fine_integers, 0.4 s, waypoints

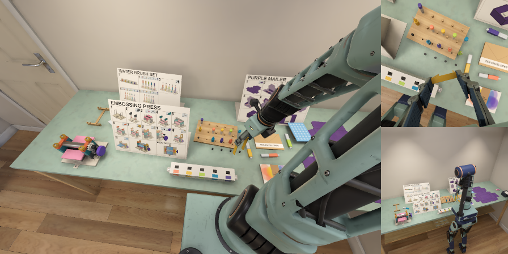R 357 -62 212, 16 8 -98, 56 -83 2, 59. Base. Head 6 53. Camera -6 143 754, 60 6 -80, 11 -99 0
35662,-6186,21204,-29623,-9043,-2723,5885,0,0,0,1060,9263

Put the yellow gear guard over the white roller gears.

34697,9430,22129,-28236,-11785,-2678,4919,-2,-3,0,1056,9262
